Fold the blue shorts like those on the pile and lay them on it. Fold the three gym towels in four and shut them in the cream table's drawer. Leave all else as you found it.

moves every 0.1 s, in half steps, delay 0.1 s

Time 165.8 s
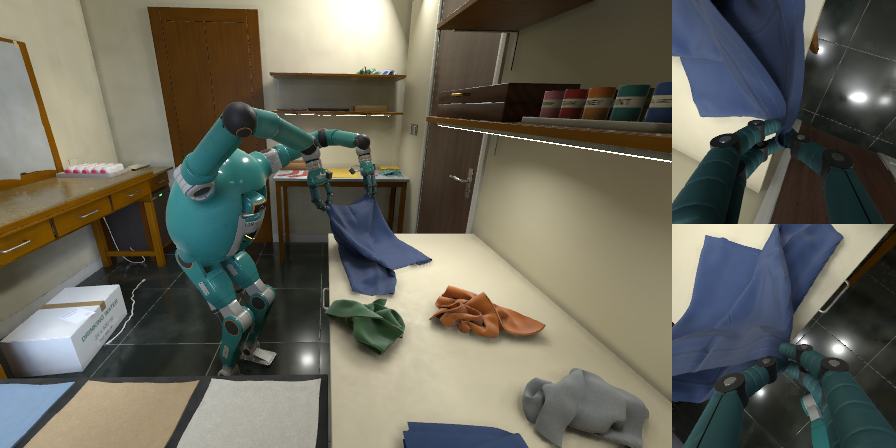C521 R494586525529595489430514430000t500494646i512503647m488506647e435508474 L544589585519595475476529593000t500505646i512490647m488492648e488536660

R484490553508524512500 L545484491514500502500
R484490553508524512500 L544486489514500502500
R483490551508524512500 L544486489514500502500
R483490551508524512500 L544484489514500502500
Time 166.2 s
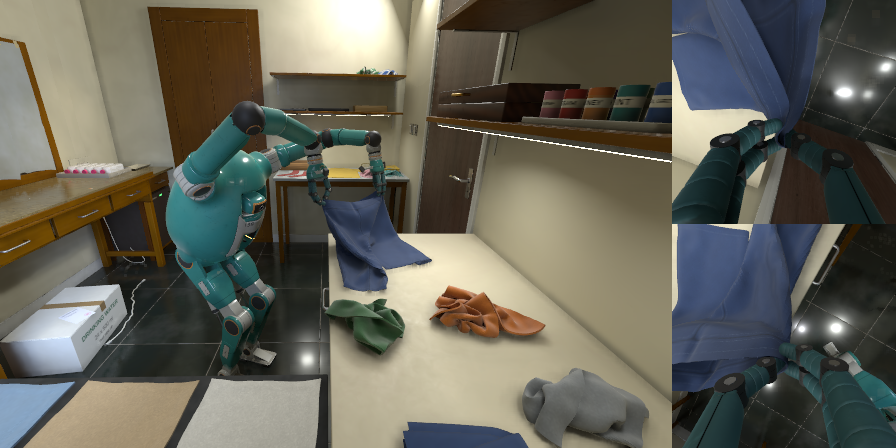C521 R490584538517598491416510447000t500494646i512503647m488506647e439507482 L555586582517598486476518595000t500505646i512490647m488492648e495535648

R483490551510524511500 L544484489513500500500
R483490551511524513500 L544486489513500500500
R483492551509522513500 L545486491514500502500
R481492552509522513500 L547484490514500502500
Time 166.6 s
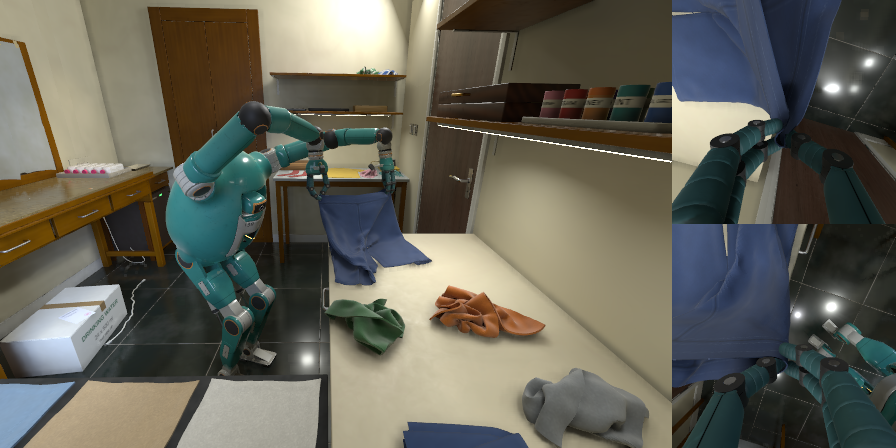C521 R486582549507600496407505464000t500494646i512503647m488506647e442507489 L564583580515599496476508597000t500505646i512490647m488492648e499535634

R479492548508522512500e503494534 L544486494513500500500
R483496529504514507500e499494521 L530490498
L516496505
L512500510503498496500
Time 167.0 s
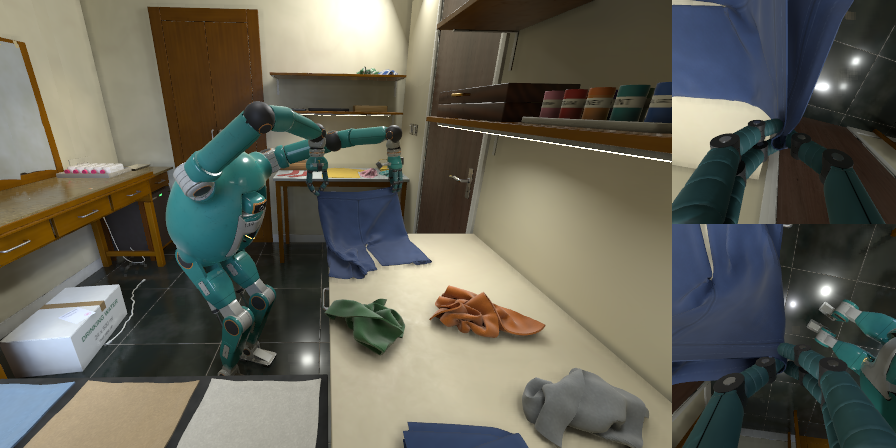C521 R484580558502600500403502476000t500494646i512501646m488506647e443507496 L569581578512599502477501597000t500505646i512491646m488492648e501536618

hold
hold
hold
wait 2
B500502500
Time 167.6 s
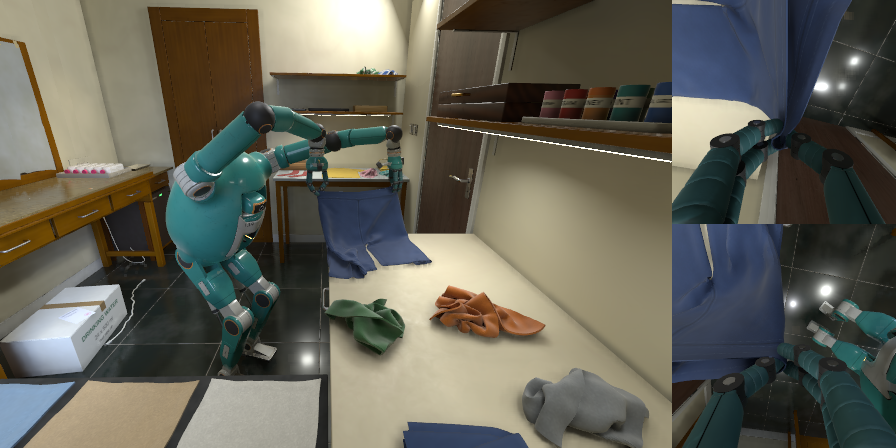C521 R484580558502600501403502476000t500493647i512501646m488505647e443507496 L570581578512599503477500597000t500505646i512491646m488492648e501536617

B500505499
B499508498
B499511497
B499514496
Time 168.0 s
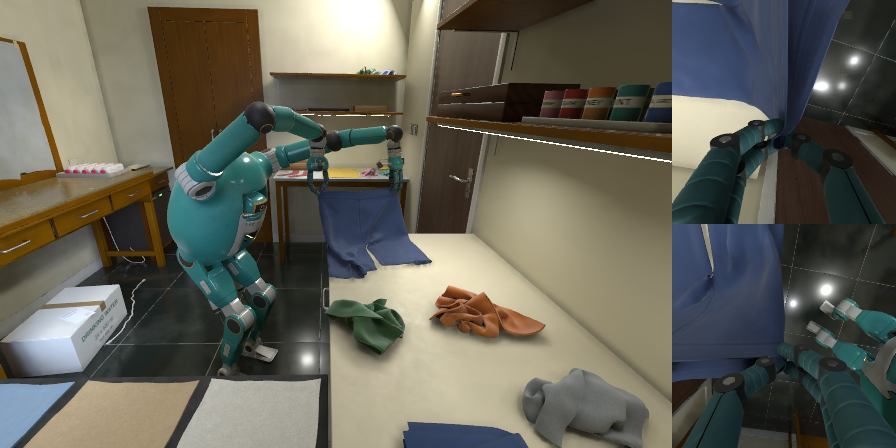C521 R485580560502600501403502476000t500493647i512501646m488505647e444507497 L570581579512599503477500597000t500505646i512491646m488492648e502536619

B498516496
B498518495
B498521495
B498523494
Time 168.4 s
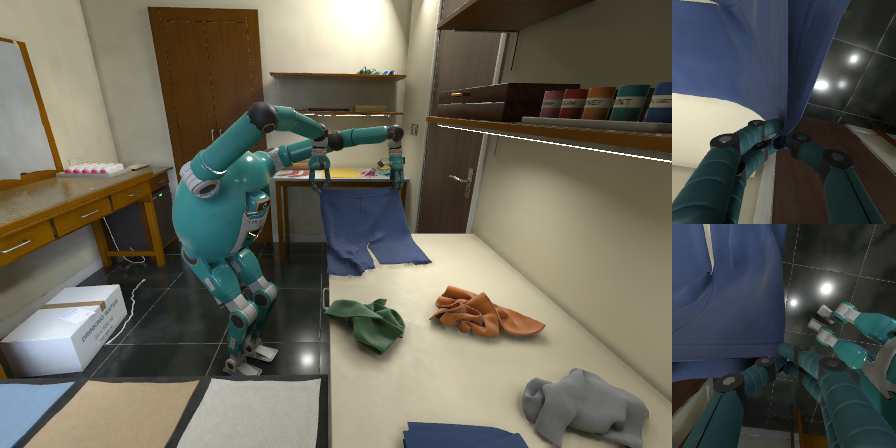C521 R487580565502600501403502477000t500493647i512501646m488505647e445507503 L572581583512599503479500598000t500505646i512491646m488492648e505536624

B497525494
B497527493
B497529492
Ri500479487 B497531492
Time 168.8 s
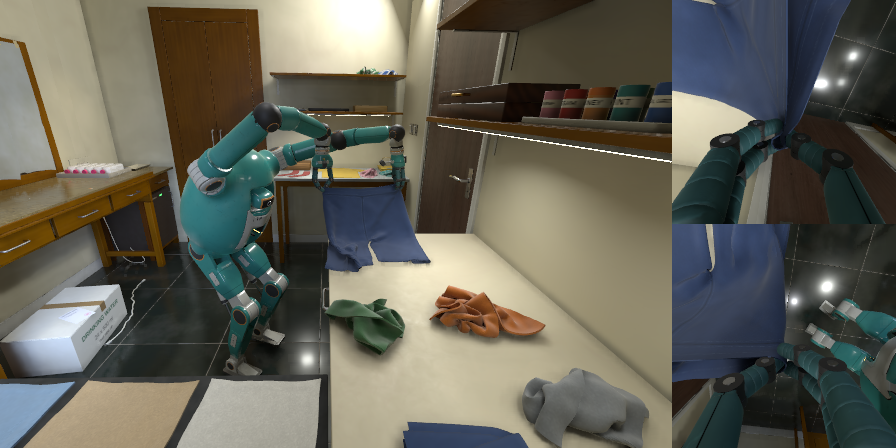C521 R490580574502600501402502480000t500493647i512501646m488505647e446507513 L576580591512599503481500598000t500505646i512491646m488492648e508536632

B497533492
B497534491
B496535491
B496536491
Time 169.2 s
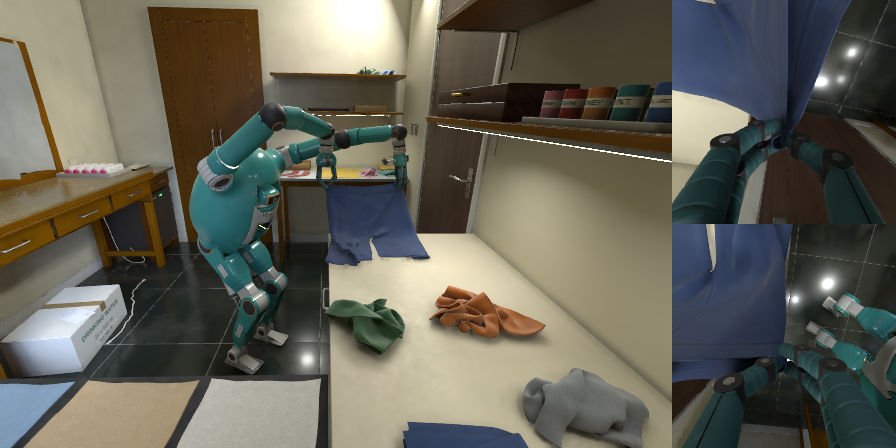C521 R494580586502600500402502482000t500493647i512501646m488505647e449507525 L580581600512599502483500599000t500505646i512491646m488492648e514536643

B496538490
B496539490
B496539490
B496539490
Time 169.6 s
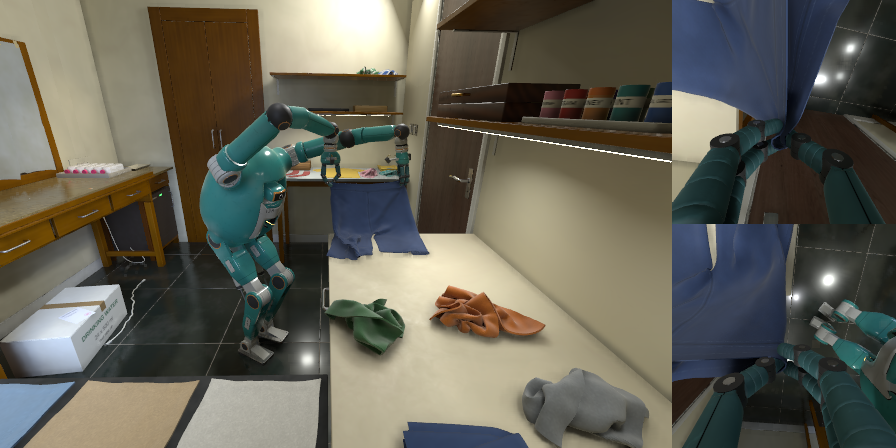C521 R499580599502600500401502485000t500493647i512501646m488505647e452507539 L585581611512599502486500599000t500505646i512491646m488492648e520536655

B496540490
B497540490
B497539490
B496539490
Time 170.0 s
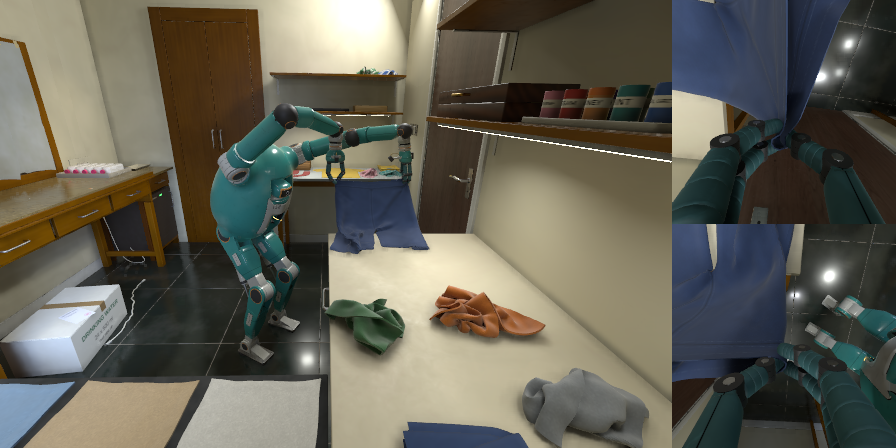C521 R504580612502600500401502488000t500493647i512501646m488505647e456507554 L591580621512599502489500599000t500505646i512491646m488492648e528536667

B496539490
B496538490
B496537490
B496536491
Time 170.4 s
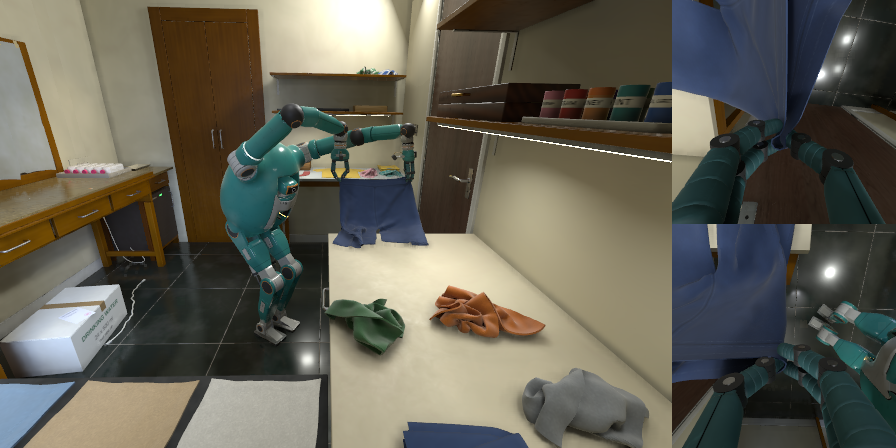C521 R510580625502600500400502491000t500493647i512501646m488505647e460507568 L597581631512599501492500600000t500505646i512491646m488492648e535536679

B497535491
B497533491
B497532492
B497530492
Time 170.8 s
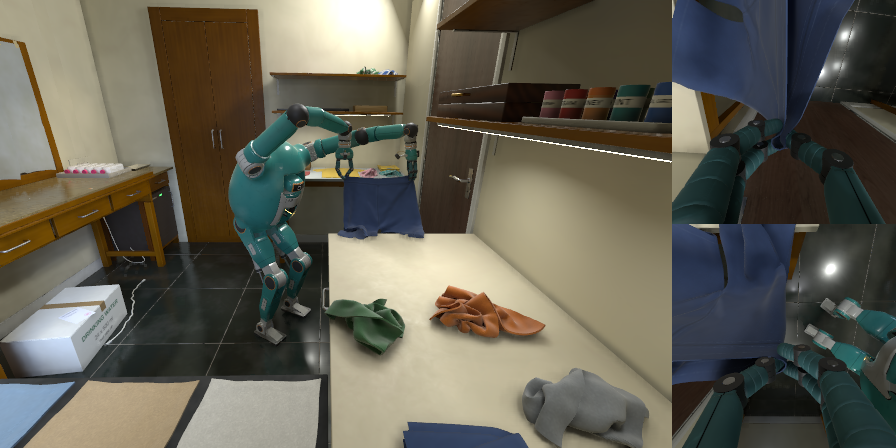C521 R515580634502600500400502494000t500493647i512501646m488505647e464507581 L603581639512599501495500600000t500505646i512491646m488492648e543536690

B497528493
B497526493
B497525494
B498522494
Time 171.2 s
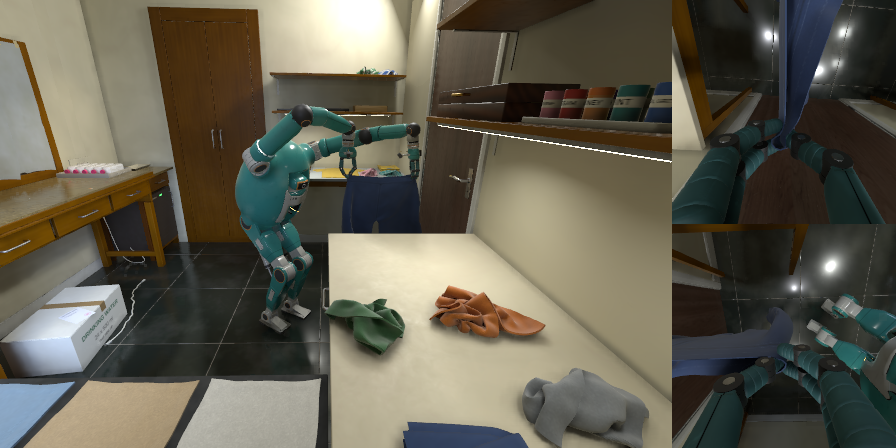C521 R520580644502600500400502496000t500493647i512501646m488505647e467507591 L608581647512599501497500600000t500505646i512491646m488492648e549536698

B498519495
B498517496
B498515496
B499512497
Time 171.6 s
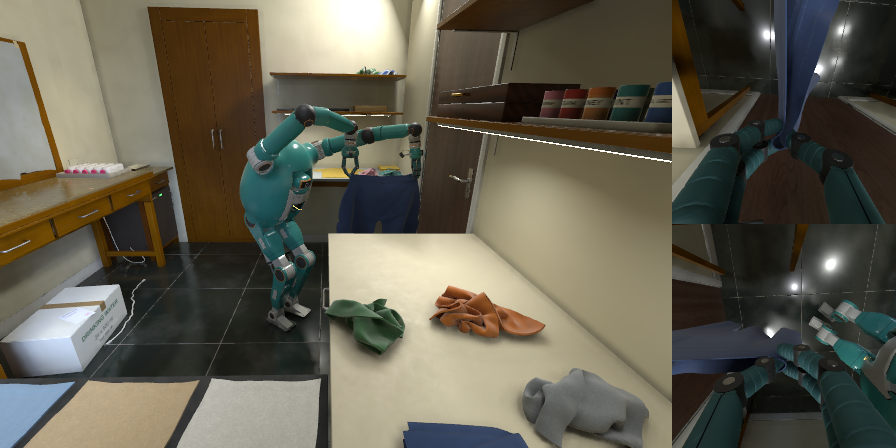C521 R524580651502600500400502497000t500493647i512501646m488505647e470507598 L611581652512599501499500600000t500505646i512491646m488492648e553536704

B499510498
B499507498
B500504498
hold
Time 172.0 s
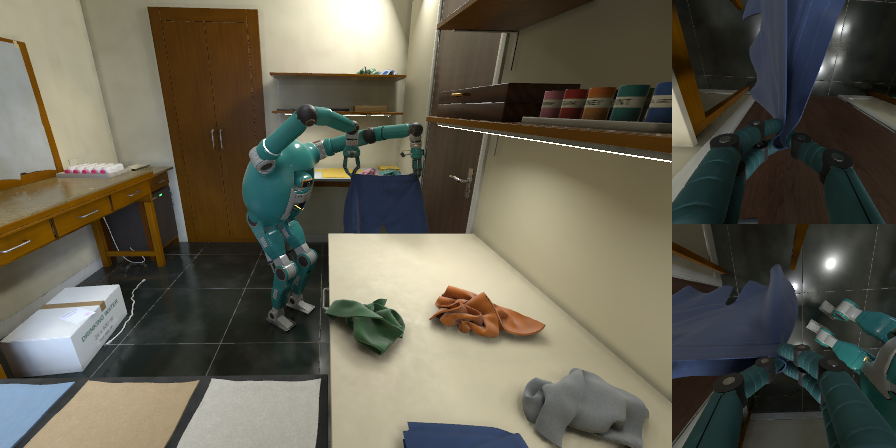C521 R525580653502600500400502498000t500493647i512501646m488505647e471507602 L613581654512599500499500600000t500505646i512491646m488492648e555536707

hold
hold
hold
R500500500500500500500 L500500500502500499500
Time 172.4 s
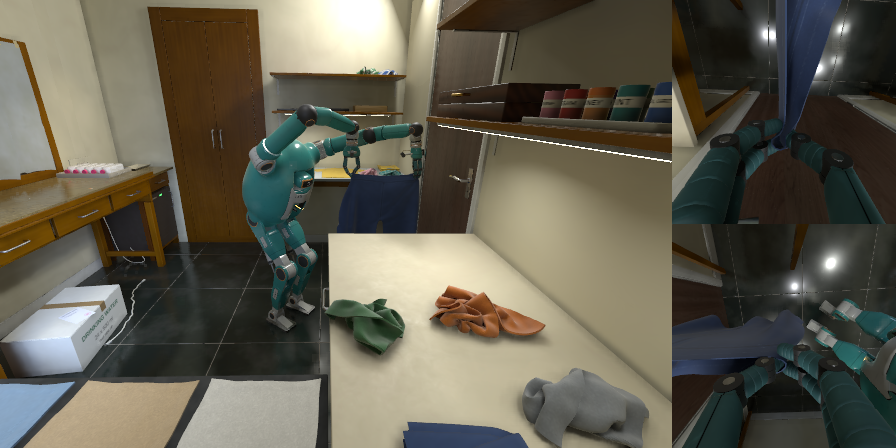C521 R525580653502600500400502498000t500493647i512501646m488505647e471507602 L613581653512599501499500600000t500505646i512491646m488492648e555536707

R500500500 L500500500
hold
hold
hold
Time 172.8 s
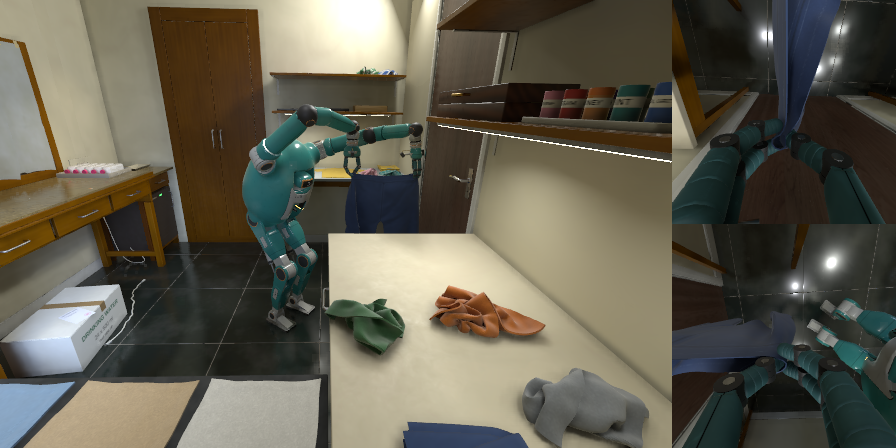C521 R526580653502600501400502498000t500493647i512501646m488505647e472508602 L612581653512599501500499600000t500505646i512491646m488492648e555536707

hold
hold
hold
hold
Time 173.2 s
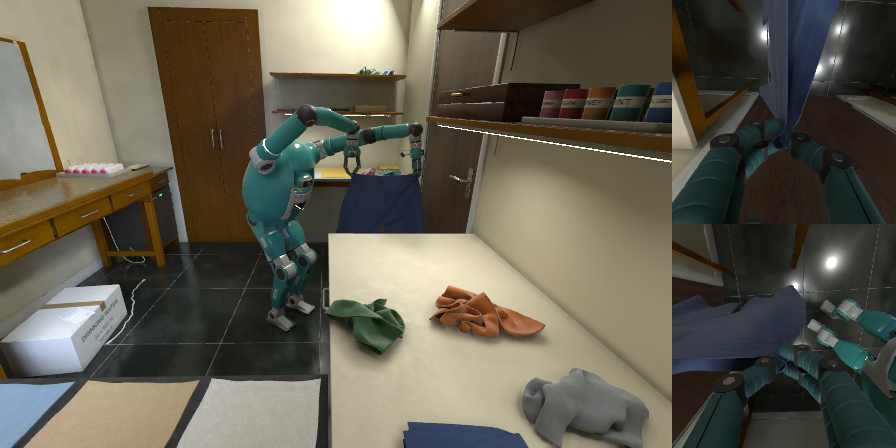C521 R526580653502600500400502498000t500493647i512501646m488505647e472508602 L612581653512599501500499600000t500505646i512491646m488492648e555536707

hold
hold
hold
hold
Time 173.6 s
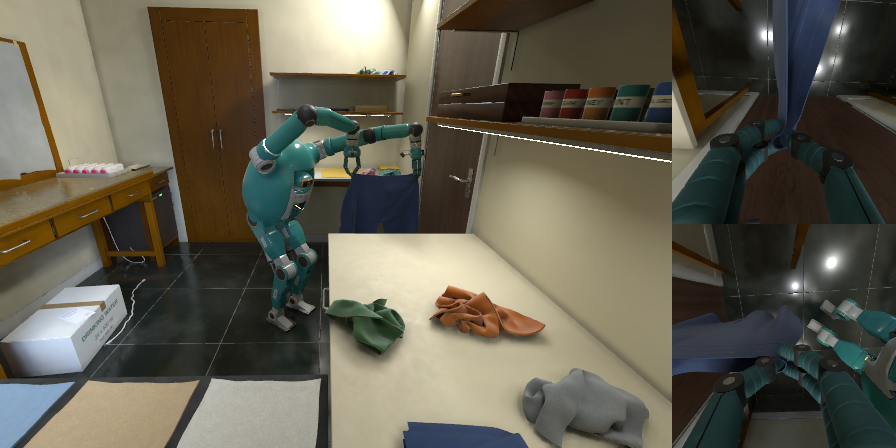C521 R526580653502600500400502498000t500493647i512501646m488505647e472508602 L612581653512599501500499600000t500505646i512491646m488492648e555536707

hold
hold
hold
hold
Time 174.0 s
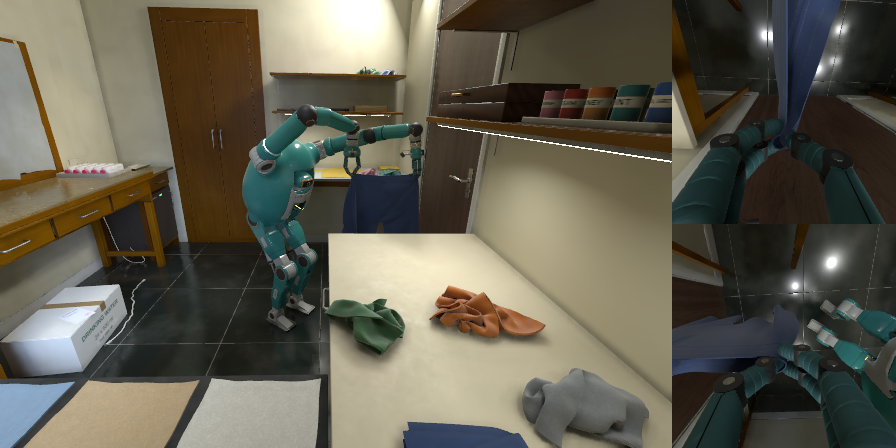C521 R526580653502600501400502498000t500493647i512501646m488505647e472508602 L612581653512599501500499600000t500505646i512491646m488492648e555536707

hold
hold
hold
hold
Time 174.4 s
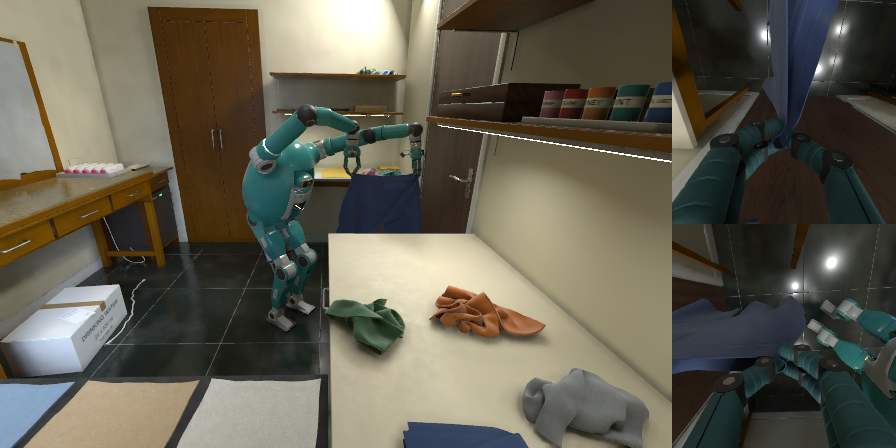C521 R526580653502600500400502498000t500493647i512501646m488505647e472508602 L612581653512599501500499600000t500505646i512491646m488492648e555536707

hold
hold
hold
hold
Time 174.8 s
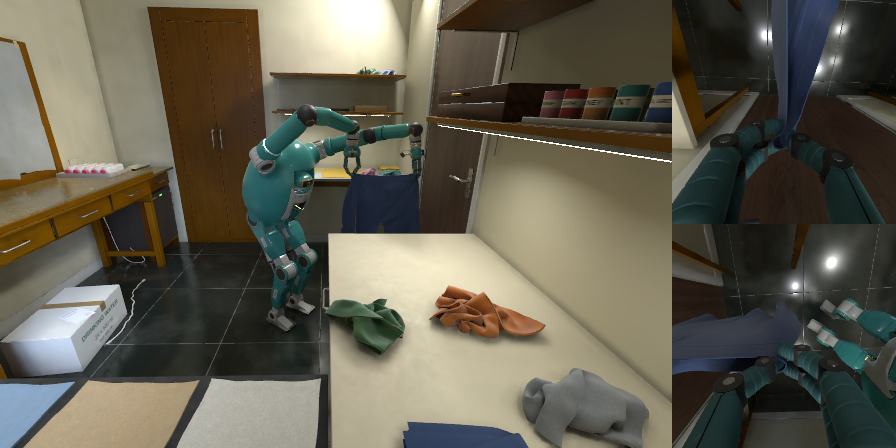C521 R526580653502600501400502498000t500493647i512501646m488505647e472508602 L612581653512599501500499600000t500505646i512491646m488492648e555536707

hold
hold
hold
hold
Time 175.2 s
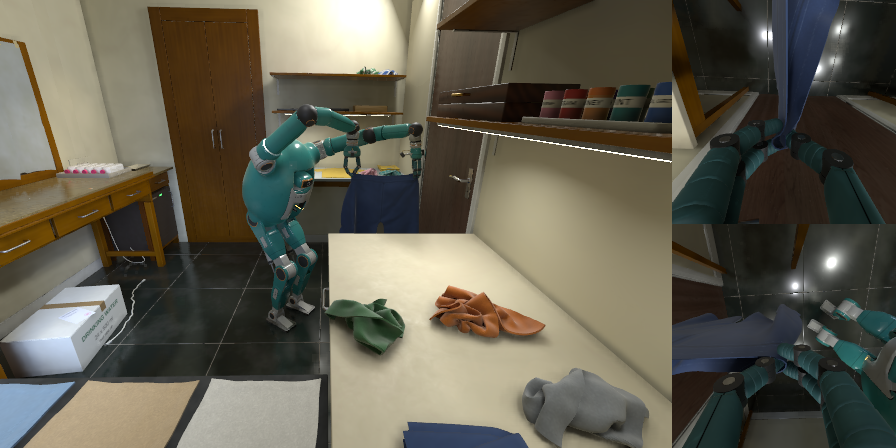C521 R526580653502600501400502498000t500493647i512501646m488505647e472508602 L612581653512599501500499600000t500505646i512491646m488492648e555536707

hold
hold
hold
hold
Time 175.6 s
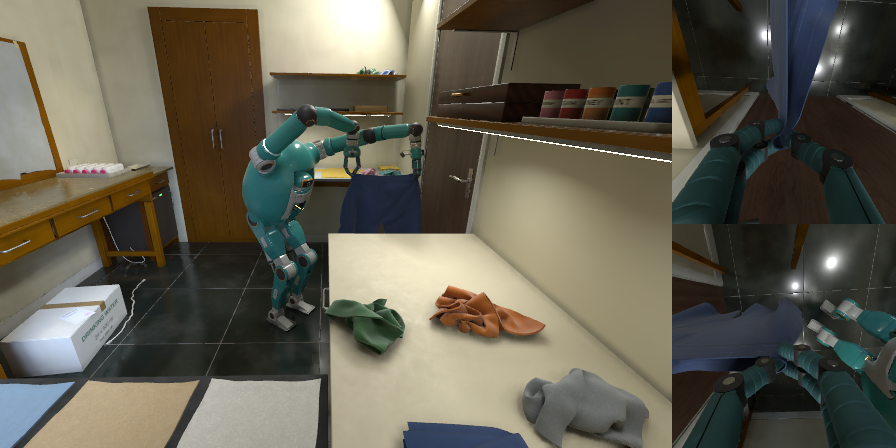C521 R526580653502600501400502498000t500493647i512501646m488505647e472508602 L612581653512599501500499600000t500505646i512491646m488492648e555536707

hold
hold
hold
hold
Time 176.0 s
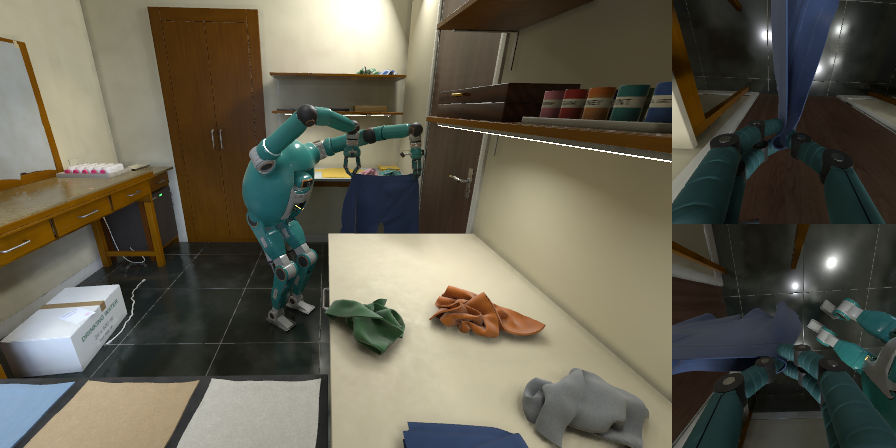C521 R526580653502600501400502498000t500493647i512501646m488505647e472508602 L612581653512599501500499600000t500505646i512491646m488492648e555536707

hold
hold
hold
hold
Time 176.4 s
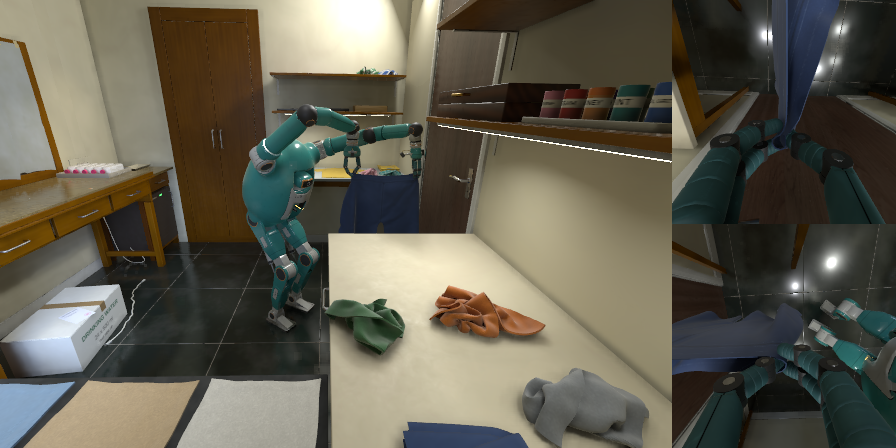C521 R526580653502600501400502498000t500493647i512501646m488505647e472508602 L612581653512599501500499600000t500505646i512491646m488492648e555536707

hold
B499498504
B497494511
B495489519
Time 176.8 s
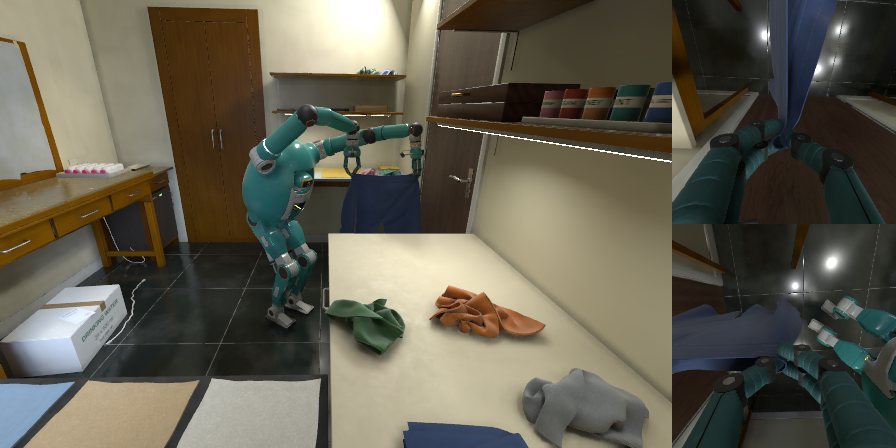C521 R526580654502600500400502498000t500493647i512501646m488505647e472508602 L612581655512599501499499600000t500505646i512491646m488492648e555536707

B493485526
B491481534
B489477541
B488474547
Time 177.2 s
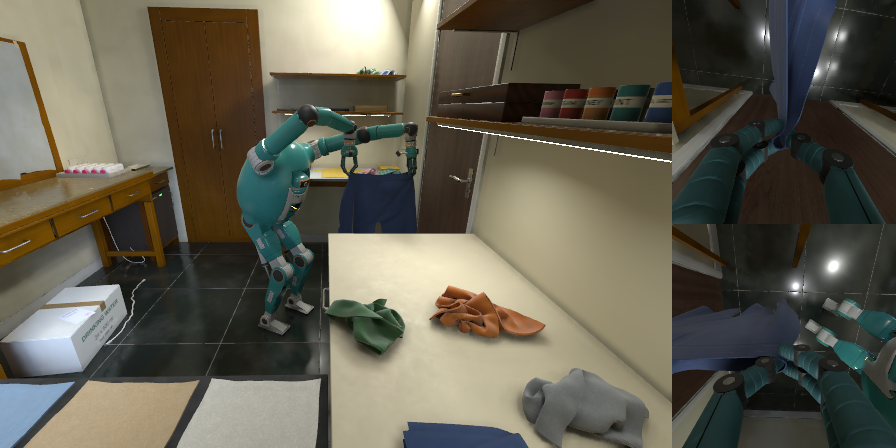C521 R523580658502600501400502490000t500493647i512501646m488505647e472508602 L608581664512599502492499600000t500505646i512491646m488492648e547536713

B486471552
B485468557
B484466561
B484464565
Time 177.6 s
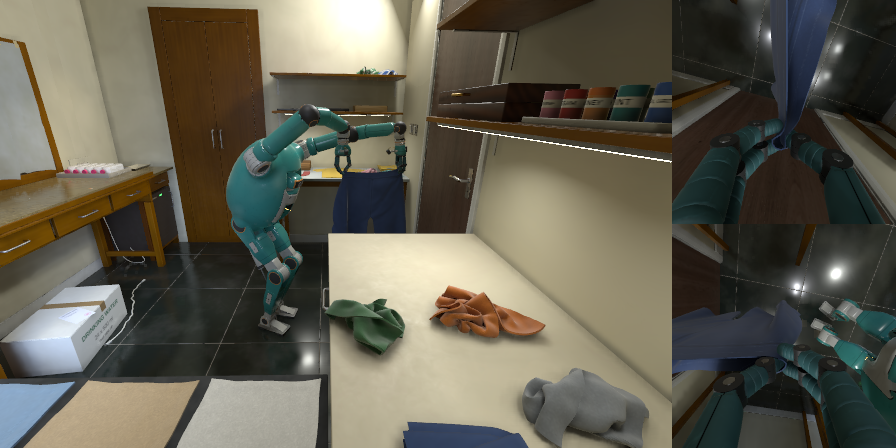C521 R513580666502600501404502473000t500493647i512501646m488505647e474508602 L596581688511599504474499597000t500505646i512491646m488492648e530536724

B484462567
L506500504499498498500 B483461569
B483461569
B483461569
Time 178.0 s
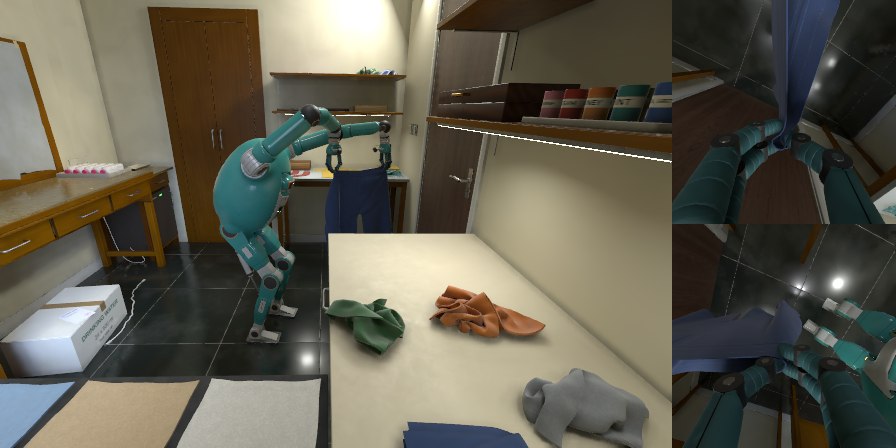C521 R501580673501600501411502454000t500493647i512501646m488505647e475508603 L578581712510599506454499589000t500505646i512491646m488492648e506536733

B483462567
B483463566
B484464564
B485467560
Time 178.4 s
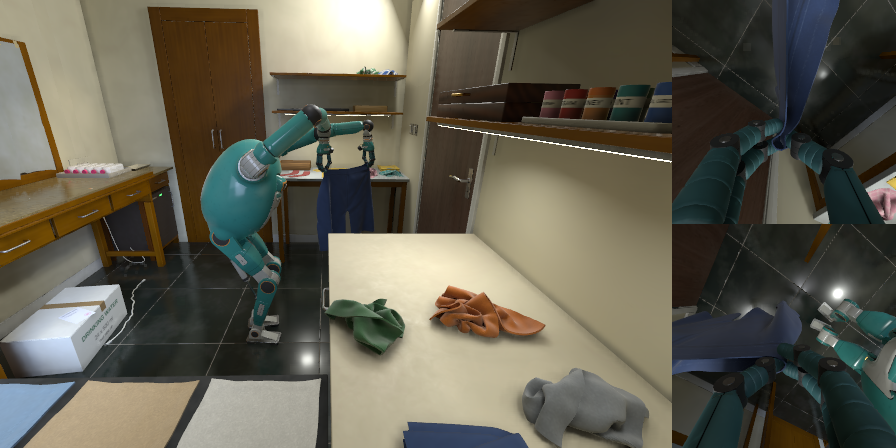C521 R487580677501600501423502437000t500493647i512501646m488505647e476508603 L555581731509599508437499578000t500505646i512491646m488492648e480536737

B486470554
B488473549
B489475544
B490479538
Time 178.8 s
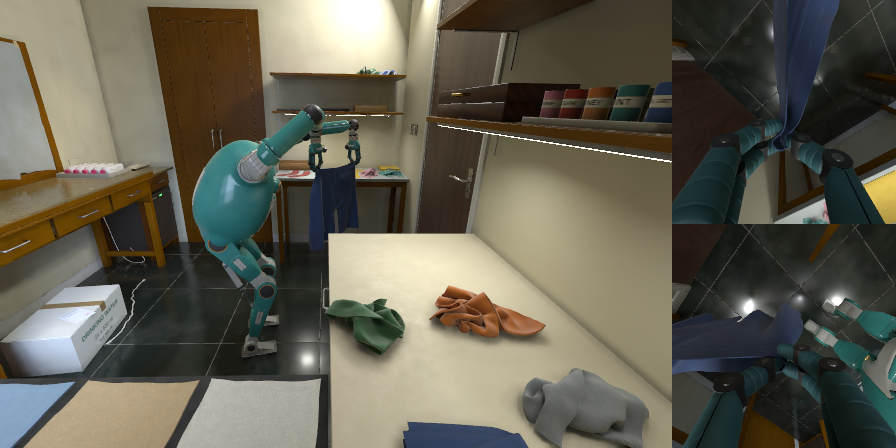C521 R477580679501600502433502426000t500493647i512501646m488505647e477508604 L536581742508599509427499568000t500505646i512491646m488492648e458536737

B492483530
L501500506 B494488522
L502502509500500498500 B496492515
B498496507
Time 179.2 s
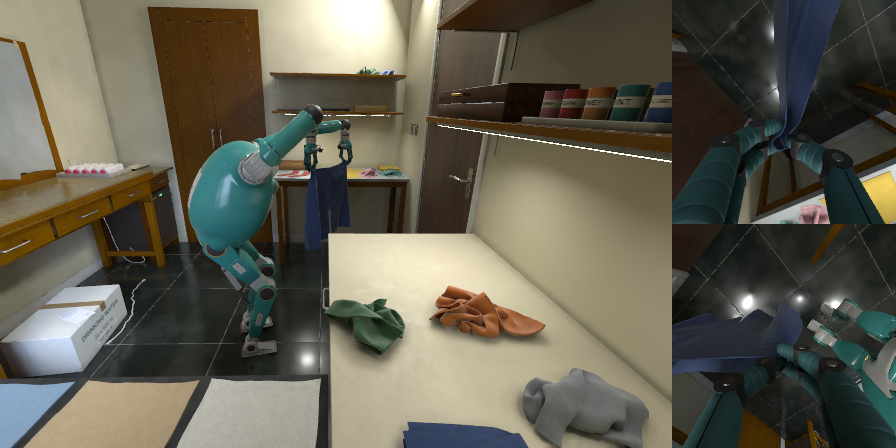C521 R470580679501600502440502420000t500493647i512501646m488505647e478508605 L523581747507599510420499560000t500505646i512491646m488492648e446536735

hold
hold
hold
hold
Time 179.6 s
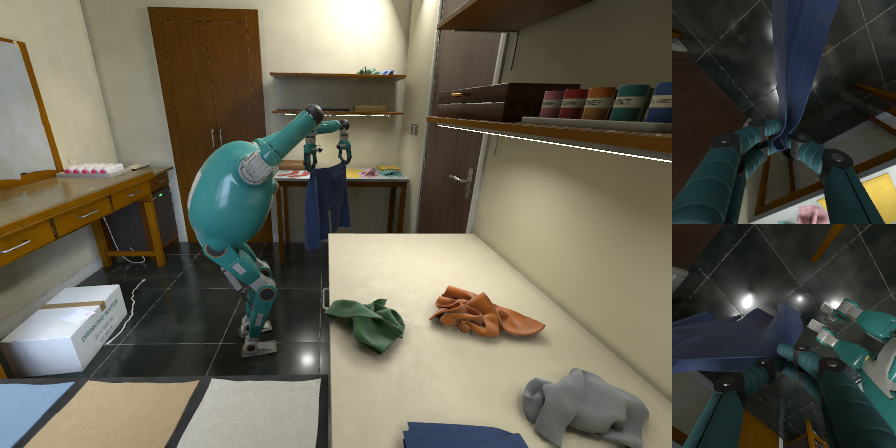C521 R470580679501600502441502419000t500493647i512501646m488505647e478508605 L522581748507599510420500560000t500505646i512491646m488492648e444536735

hold
R500500500500500500500 L500500500
R500500500 L500500500
R510502486500494500500 L494500499500494498500
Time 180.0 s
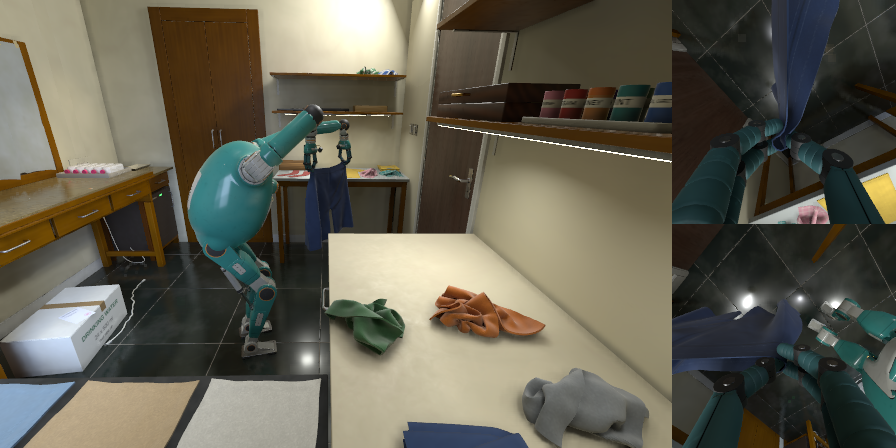C521 R470580679501600502441502419000t500493647i512501646m488505647e478508605 L522581747507599510420500560000t500505646i512491646m488492648e444536735

R529502466498484500500 L483502492500486498500
R542504455497478497500 L477502486499480498500
R546504454497476497500 L478502482499476498500
R546504454499476498500 L476502482498476500500
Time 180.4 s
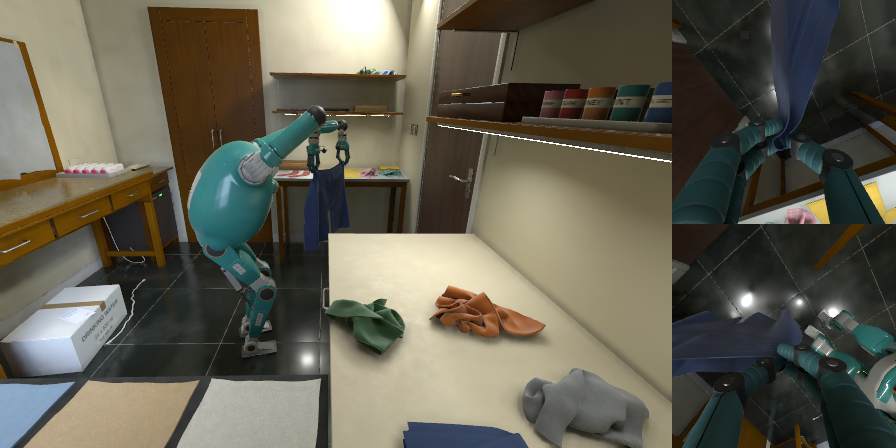C521 R475581674501600501449502414000t500493647i512501646m488505647e481509600 L519581745507599510415500553000t500505646i512491646m488492648e441535738

R546504454499476498500 L476502482498478500500
R546504456497476497500 L476502482499478498500
R544504455497478497500 L476502482499478498500
R544504455499478498500 L474502481498478500500
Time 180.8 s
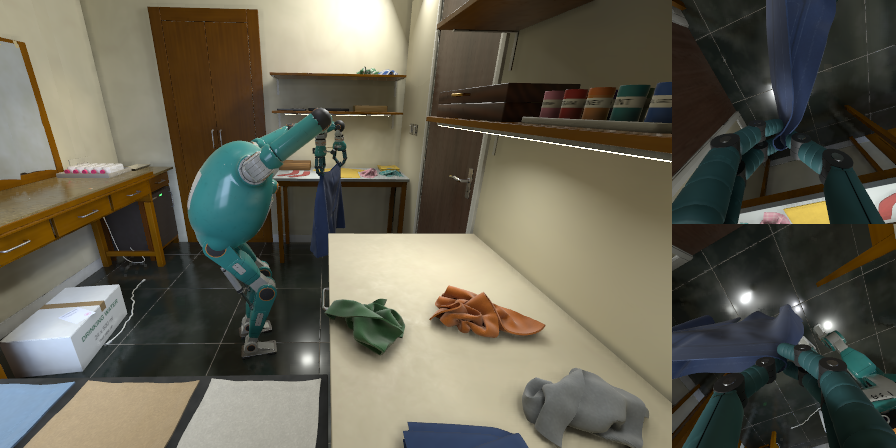C521 R485582664503600500465501406000t500493647i512501646m488505647e486511590 L514582742506599510407502537000t500505646i512491646m488492648e436534742

R543504457499478498500e512506460 L476502482500478500500
R545504458497478497500e509506463 L475502484500478500500
R543504457496476499500e509508463 L475504484498478500500
R545504458496476499500e511512464 L475506477498476500500
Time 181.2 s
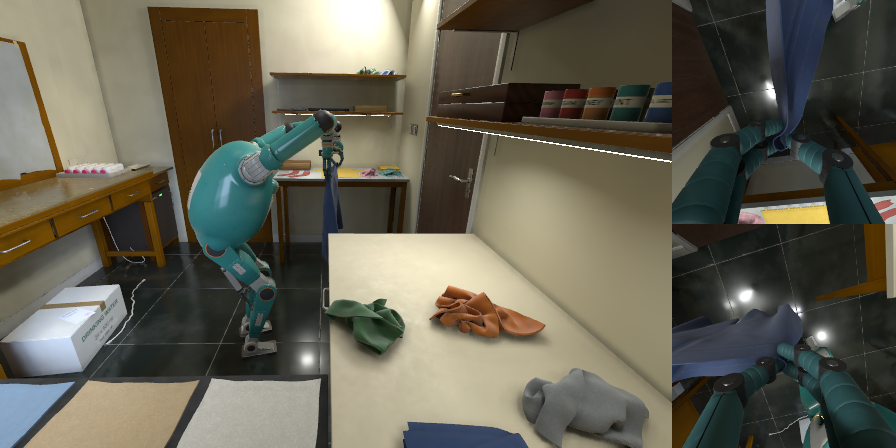C521 R496583654505600499483500401000t500493647i512501646m488505647e489513581 L507583737505599510402503520000t500505646i512491646m488492648e432533745

R550504463497476497500 L473504467498474500500
R556506466497474497500 L471504460500474500500e487486503
R557506469497474497500 L469504457500474500500i500522489
R557504469497474497500 L470504456498474500500
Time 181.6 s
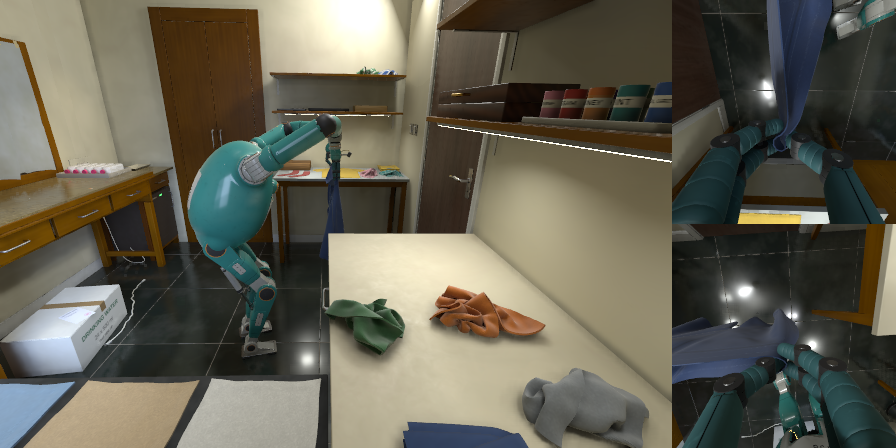C521 R507584646506600498503498400000t500493647i512501646m488505647e492516574 L501584729504599510400504501000t500505646i512492646m488492648e429531747

R557504471497474497500 L472504454498474500500
R557502471499474496500 L472504454498474500500
R555504470499474496500 L472504454498474500500
R555504470497472497500 L470504454498474500500
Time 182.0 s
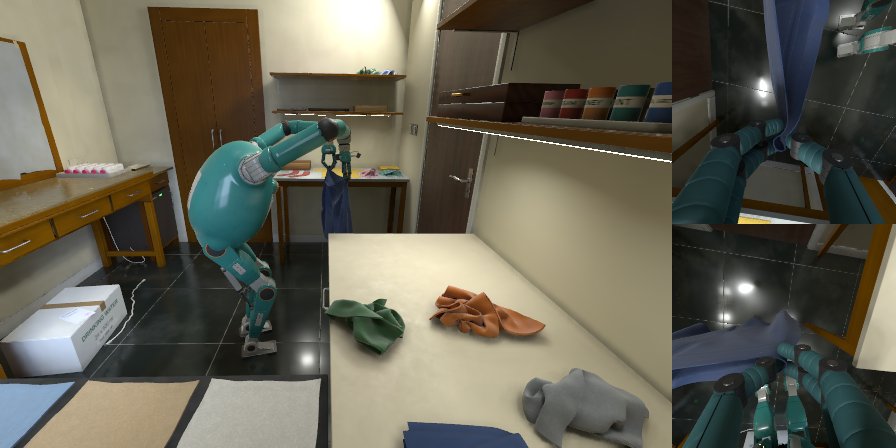C521 R520585640509600498522496403000t500493646i512501646m488505647e494520569 L495585719503600509402504482000t500505646i512492646m488492648e427530747

R557504471497472497500 L470504454498472500500
R553504476497476497500 L475504453498474501500e502488492
R545504482497478497500 L479504450498476501500e509488488
R540504487499478498500 L482504448498478500500e514492487
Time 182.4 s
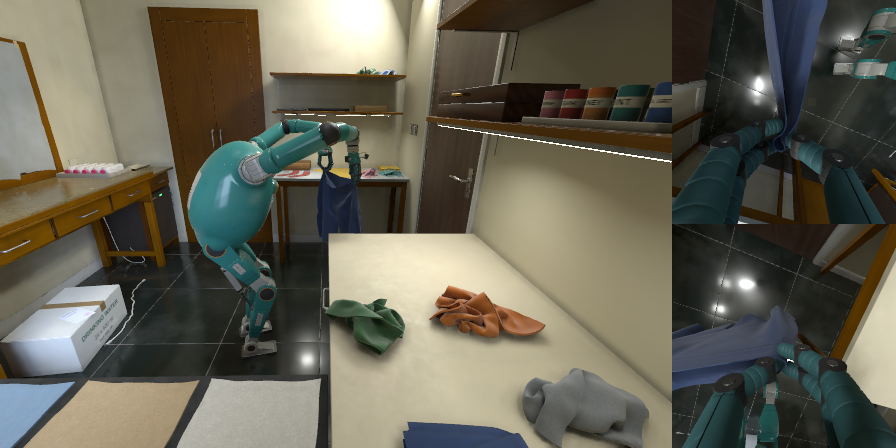C521 R531586634511599497541493409000t500493647i512501646m488505647e496524567 L490586708502600507407504463000t500505646i512492646m488492648e427528746

R539502491499478496500 L484504447498478500500e512486484
R539504491497478495500 L485504445498478500500e517488481
R539502493497478497500 L485502445500478500500
R536504494499478498500 L485504445500480502500
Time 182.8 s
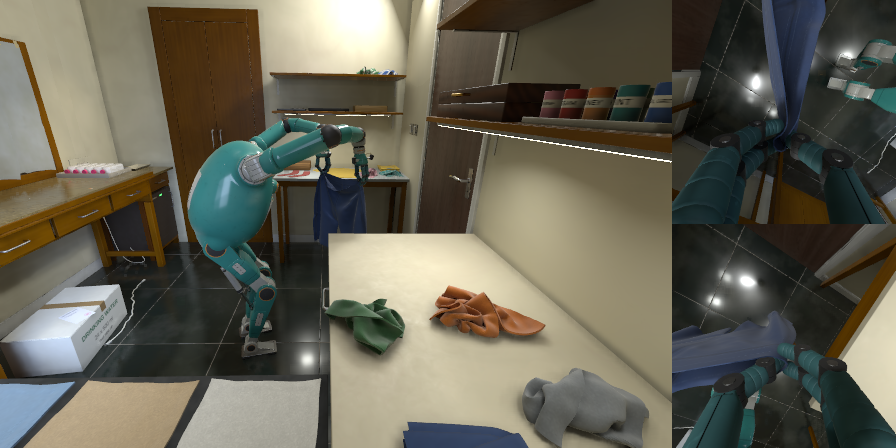C521 R539587632514599498556490418000t500494646i512501646m488505647e497526567 L486586696501600506415504448000t500505646i512492646m488492648e430525743

R537506493499478498500 L485504443498480501500
R537502493499478498500 L485504443498478500500
R537502493499478498500 L485504443498478500500
R539502493499478498500 L483504442498478500500
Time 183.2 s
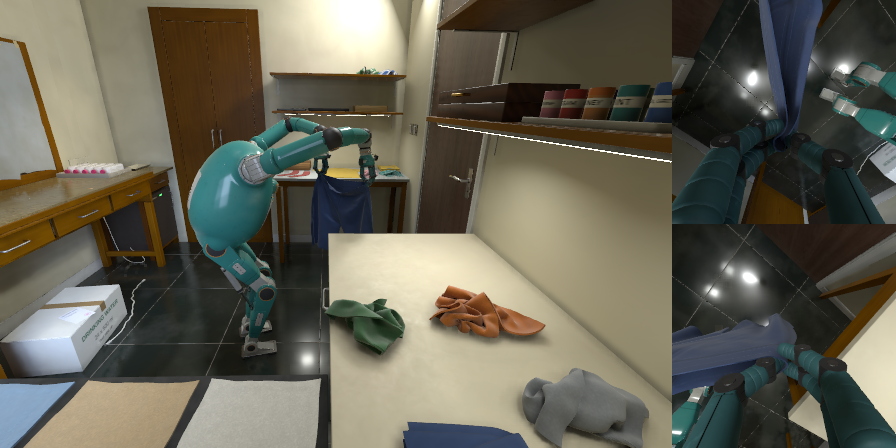C521 R547588631515599499569489428000t500494646i512501646m488505647e498529568 L483587684500600505424504435000t500505646i512492646m488493648e434524738

R539502493499478496500 L483502442498478500500e517484471
R534504496499478496500 L488504441498478500500e521484466
R530504497499480498500 L492504438498478500500e526488461
R527502500497480497500 L497504436498480500500e529490456
